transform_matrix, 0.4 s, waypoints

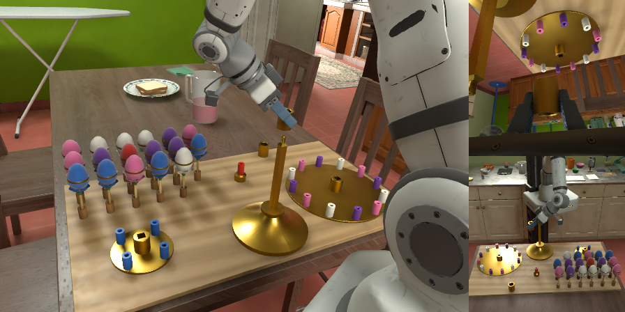R 428 -300 251, -42 -57 -71, 80 -60 1, 31. Base. Camera 77 297 535, 55 -68 -49, -75 -66 7
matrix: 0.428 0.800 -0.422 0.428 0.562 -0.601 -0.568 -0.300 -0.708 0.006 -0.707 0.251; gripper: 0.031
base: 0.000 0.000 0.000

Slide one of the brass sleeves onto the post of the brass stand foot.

matrix: 0.427 0.797 -0.427 0.387 0.562 -0.604 -0.565 -0.235 -0.708 0.001 -0.706 0.288; gripper: 0.000
